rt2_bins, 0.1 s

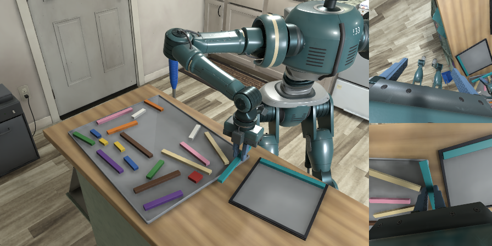R 340 -370 920, -1 0 -100, 69 72 -1, 16. L 497 79 1182, 0 0 -100, 0 -100 0, 110. Base. Camera 1068 -653 1602, -80 12 -59, 14 99 0

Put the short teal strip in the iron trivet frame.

0 139 137 124 128 129 129 232 128 128 128 128 128 128 0 128 128 128
